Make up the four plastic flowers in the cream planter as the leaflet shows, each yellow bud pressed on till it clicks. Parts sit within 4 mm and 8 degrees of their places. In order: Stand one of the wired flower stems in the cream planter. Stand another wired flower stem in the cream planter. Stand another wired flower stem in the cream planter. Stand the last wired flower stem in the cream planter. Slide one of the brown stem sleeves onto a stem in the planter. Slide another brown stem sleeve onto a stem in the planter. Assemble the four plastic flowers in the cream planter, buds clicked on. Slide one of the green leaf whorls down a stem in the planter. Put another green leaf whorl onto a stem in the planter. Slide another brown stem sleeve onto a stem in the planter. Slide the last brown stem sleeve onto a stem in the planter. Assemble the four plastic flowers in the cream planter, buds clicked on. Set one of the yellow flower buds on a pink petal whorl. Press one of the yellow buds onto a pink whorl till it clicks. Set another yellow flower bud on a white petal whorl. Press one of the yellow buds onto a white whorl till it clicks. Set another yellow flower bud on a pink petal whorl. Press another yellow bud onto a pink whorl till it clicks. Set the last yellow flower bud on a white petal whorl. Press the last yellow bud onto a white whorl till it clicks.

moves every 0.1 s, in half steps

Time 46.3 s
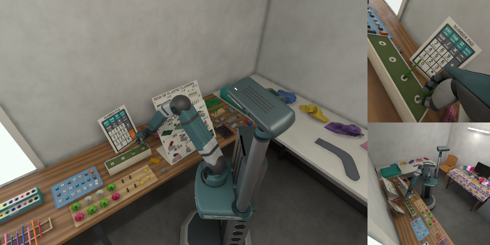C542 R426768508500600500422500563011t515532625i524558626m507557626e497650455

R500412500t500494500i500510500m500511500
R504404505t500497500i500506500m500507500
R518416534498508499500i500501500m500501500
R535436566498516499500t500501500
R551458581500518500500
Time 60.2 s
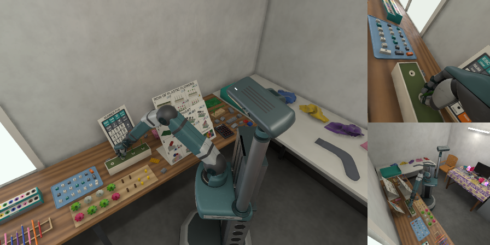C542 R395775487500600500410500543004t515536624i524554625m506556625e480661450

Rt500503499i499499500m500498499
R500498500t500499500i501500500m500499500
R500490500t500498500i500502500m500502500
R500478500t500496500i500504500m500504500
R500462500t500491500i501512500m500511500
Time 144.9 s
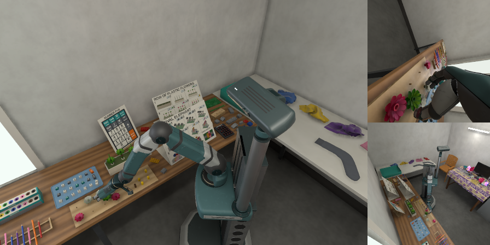C542 R384777419466585540419495441062t515508625i524585626m506586625e474660420

R500514500
R500514500
hold
R500502500500500500500
hold
hold
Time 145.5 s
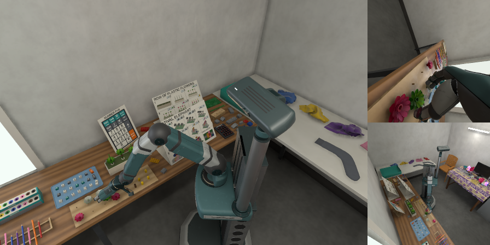C542 R384780419466585540420496441062t515508625i524585626m506586625e473662420

hold
R497506505499502502500
R493514510498504503500
R491522513
R489526512500502500500
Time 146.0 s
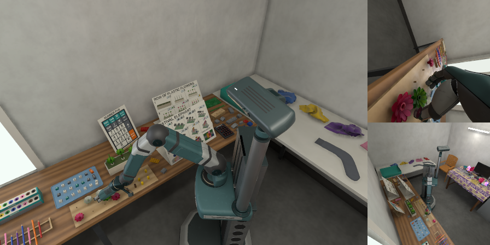C542 R383784421466585540418494442062t515508625i524585626m506586625e471664421

R490524510
R493522510
R493518507502500501500
R494514505
R497510505
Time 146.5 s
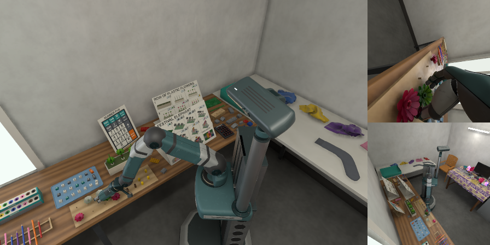C542 R380789423465584541418494443062t515508625i524585626m506586625e467669422

R497508505
hold
hold
hold
R502500501499500502500t500505500i500497500m500495500
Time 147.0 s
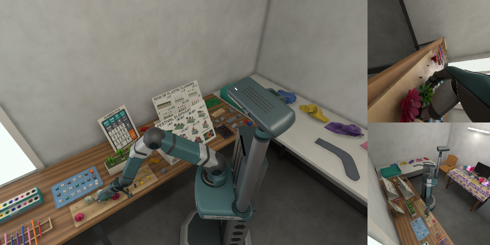C542 R380790424466584541418494443062t515508625i524585626m506586625e466670422

R502500501499500504500
Rm500495500
Rt500501500i500500499m500499500
Rm500499500
hold
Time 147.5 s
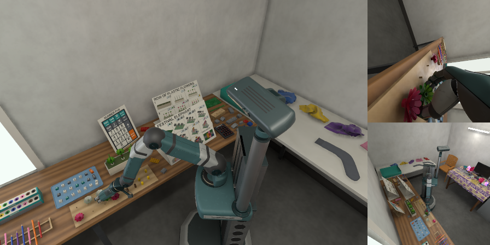C542 R380789424464584541418493443055t515512625i524583625m507581626e466670422

Rt501501500
Ri500499501
Rm500499500
hold
Ri500499500
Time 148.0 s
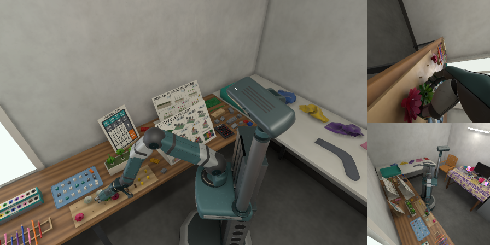C542 R380789423464584541418493443054t515513625i524582626m507581626e466670422

hold
Rm500499500
Rt500501500
R499498502
R499496502
R499496502
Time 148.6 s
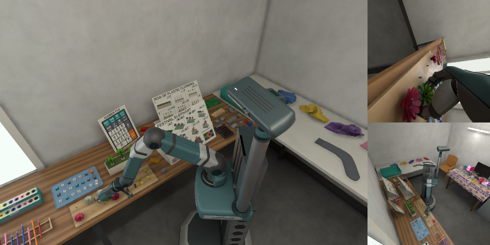C542 R380789424464584541418493443053t515513625i524581626m507580626e467670422

R502496501
R502494501
R499490502498502499500
R499488502494504498500i500499500
R499486502492508497500
